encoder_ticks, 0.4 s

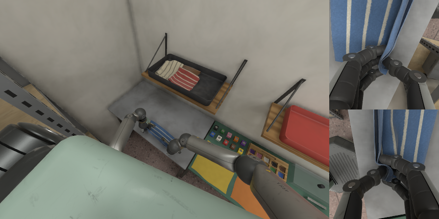R joints 42 3 -98 68 -42 -44 148, 390 89 30, 18 13 -97, 96 -22 15, 0, tips 0 -4 143, 23 2 144, 0 12 148, -23 2 144. L joints 4 7 14 73 -34 -74 14, 462 333 30, 3 -4 -100, -100 9 -4, 0, tips 0 6 143, 23 -3 144, 0 -12 147, -23 -2 144. Torso joints 936. Base. Head 23 54. Camera 121 30 912, 53 22 -82, 39 -92 0
2524,2087,933,2825,1576,1553,3729,0,0,-4,143,23,2,144,0,12,148,-23,2,144,2092,2133,2211,2873,1658,1205,2203,0,0,6,143,23,-3,144,0,-12,147,-23,-2,144,936,0,0,2048,2307,2667

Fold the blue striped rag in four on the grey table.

2521,2089,933,2831,1576,1548,3731,0,0,-1,140,23,5,144,0,4,144,-23,5,145,2086,2132,2213,2880,1656,1205,2203,0,0,2,141,23,-5,144,0,-5,145,-23,-5,144,936,0,0,2048,2305,2666
